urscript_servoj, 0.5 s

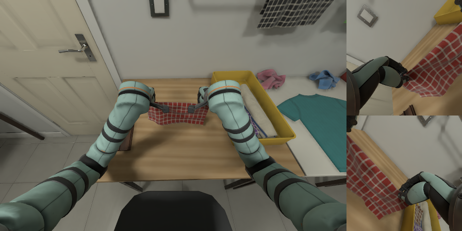R joints 40 17 -21 126 57 -138 87, 487 -113 165, 16 0 -99, 99 2 16, 0, tips 14 37 102, 18 47 105, 4 47 104. L joints 42 13 -25 123 53 -140 91, 488 87 161, 16 1 -99, -99 -1 -16, 0, tips 12 -41 101, 19 -47 104, 4 -48 104. Torso joints 235. Base. Head 0 46. Camera 143 0 551, 59 0 -81, 0 -100 0
servoj([0.6957, 0.2897, -0.3724, 2.1983, 0.9906, -2.4127, 1.5270]) # right
rq_move(255) # right
set_thumb([0.014, 0.037, 0.102]) # right
set_index([0.018, 0.047, 0.105]) # right
set_middle([0.004, 0.047, 0.104]) # right
servoj([0.7257, 0.2254, -0.4359, 2.1492, 0.9278, -2.4449, 1.5909]) # left
rq_move(255) # left
set_thumb([0.012, -0.041, 0.101]) # left
set_index([0.019, -0.047, 0.104]) # left
set_middle([0.004, -0.048, 0.104]) # left
set_torso([0.235])
set_base([0.000, 0.000, 0.0000])
set_head([-0.0010, 0.7989])

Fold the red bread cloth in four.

servoj([0.7516, 0.3480, -0.3867, 2.1081, 0.9202, -2.2390, 1.4574]) # right
set_thumb([0.017, 0.063, 0.087]) # right
set_index([0.016, 0.026, 0.094]) # right
set_middle([0.004, 0.037, 0.099]) # right
servoj([0.7931, 0.2875, -0.4469, 2.0553, 0.8874, -2.2935, 1.5438]) # left
set_thumb([0.017, -0.064, 0.087]) # left
set_index([0.016, -0.029, 0.095]) # left
set_middle([0.004, -0.039, 0.100]) # left
